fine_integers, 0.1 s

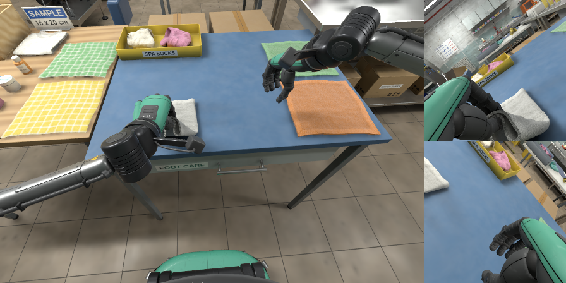R 521 -218 919, 0 0 -100, 94 34 0, 32, tips 15 24 124, 21 70 125, 4 70 125, -13 71 122, -27 72 109. L 472 61 890, 46 -8 -88, -88 4 -46, 0, tips 15 -39 126, 22 -54 127, 4 -52 126, -13 -47 121, -28 -49 109. Base. Head -5 47. Camera 132 -20 1268, 57 -5 -82, -8 -100 0
52116,-21835,91902,-18037,-25701,6,3154,1487,2358,12409,2083,7003,12519,399,7021,12528,-1277,7054,12195,-2726,7240,10890,47223,6063,89016,-19131,20405,-5549,0,1522,-3900,12551,2176,-5392,12669,425,-5219,12635,-1273,-4667,12118,-2784,-4939,10910,0,0,0,-804,8204

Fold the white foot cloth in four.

52119,-21838,91901,-18032,-25700,5,3162,1482,2370,12409,2084,7080,12500,390,7060,12532,-1275,7061,12192,-2741,7200,10911,48644,6100,89819,-19909,21129,-4467,0,2103,-8114,10185,1881,-2725,11350,500,-3868,11939,-1267,-4734,12117,-2775,-4936,10911,-8,22,1,-797,8203
